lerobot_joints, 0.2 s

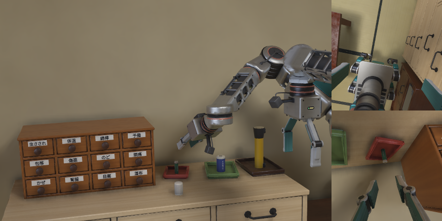R joints -33 144 32 104 -143 114 -91, 616 -528 141, 22 -81 -54, 97 26 0, 40. L joints 136 5 -91 92 -89 111 -129, 417 -43 197, 0 0 -100, 0 -100 0, 144. Torso joints 210. Camera 1024 1124 570, -20 -96 -18, -98 20 -4
{"right_j1.pos": -32.7, "right_j2.pos": 144.2, "right_j3.pos": 32.1, "right_j4.pos": 103.9, "right_j5.pos": -142.5, "right_j6.pos": 113.7, "right_j7.pos": -91.3, "right_grip.pos": 28, "left_j1.pos": 135.8, "left_j2.pos": 5.3, "left_j3.pos": -90.6, "left_j4.pos": 92.5, "left_j5.pos": -89.5, "left_j6.pos": 111.0, "left_j7.pos": -128.6, "left_grip.pos": 100, "t1.pos": 210.0}

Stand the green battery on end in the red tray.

{"done": true}
